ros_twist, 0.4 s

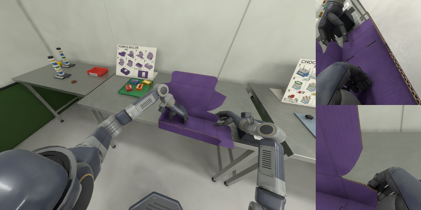R 595 -190 842, 10 67 -74, 99 -5 9, 42, tips 15 19 125, 21 75 126, 4 75 125, -13 76 122, -28 78 109. L 542 30 817, 0 0 -100, -7 100 0, 56, tips 15 -10 124, 21 -82 125, 4 -81 125, -12 -83 121, -27 -86 109. Base. Head 17 43. Camera 109 24 1337, 70 22 -68, 29 -96 0

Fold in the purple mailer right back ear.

right_twist: {linear: {x: -0.111, y: 0.125, z: -0.004}, angular: {x: -0.16, y: -0.24, z: -0.10}}
right_gripper: {position: 0.042}
right_thumb: {thumb_x: 0.000, thumb_y: 0.000, thumb_z: 0.000}
right_index: {index_x: 0.000, index_y: 0.000, index_z: 0.000}
right_middle: {middle_x: 0.000, middle_y: 0.000, middle_z: 0.000}
right_ring: {ring_x: 0.000, ring_y: 0.000, ring_z: 0.000}
right_little: {little_x: 0.000, little_y: 0.000, little_z: 0.000}
left_twist: {linear: {x: 0.001, y: 0.000, z: -0.001}, angular: {x: 0.00, y: 0.00, z: 0.00}}
left_gripper: {position: 0.058}
left_thumb: {thumb_x: 0.000, thumb_y: 0.000, thumb_z: 0.000}
left_index: {index_x: 0.000, index_y: 0.000, index_z: 0.000}
left_middle: {middle_x: 0.000, middle_y: -0.004, middle_z: 0.000}
left_ring: {ring_x: 0.000, ring_y: 0.000, ring_z: 0.000}
left_little: {little_x: 0.000, little_y: 0.000, little_z: 0.000}
cmd_vel: {linear: {x: 0.000, y: 0.000}, angular: {z: 0.000}}
head: {pan: 0.00, tilt: 0.00}
